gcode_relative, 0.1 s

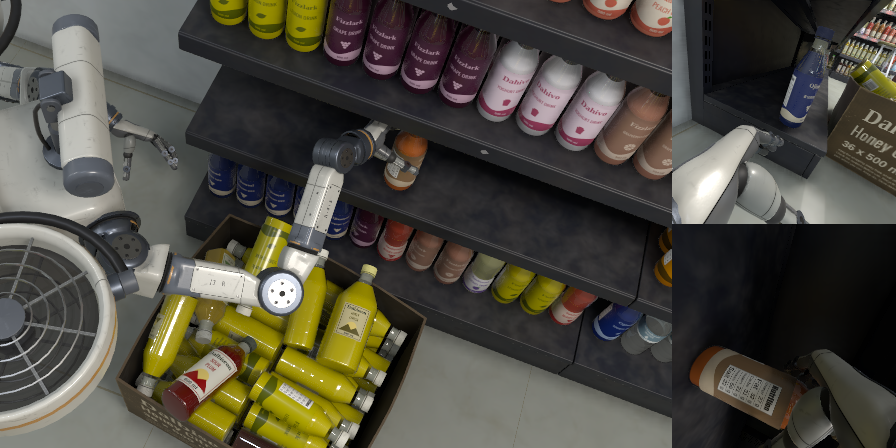R 659 -130 553, 81 -39 -44, 41 91 -5, 96, tips 15 -11 123, 21 104 125, 4 102 125, -12 100 122, -28 97 106. L 224 252 136, -8 -81 -58, -99 12 -4, 96, tips 15 12 123, 21 -106 124, 4 -106 125, -13 -107 122, -28 -104 102. Camera -1 -782 1838, 30 38 -88, 89 -43 13

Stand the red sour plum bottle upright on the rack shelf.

T1 G91 G1 X-9.0 Y4.9 Z0.6
T1 M100 (middle) 0.0 0.9 0.2
T1 M100 (ring) 0.0 1.1 0.0
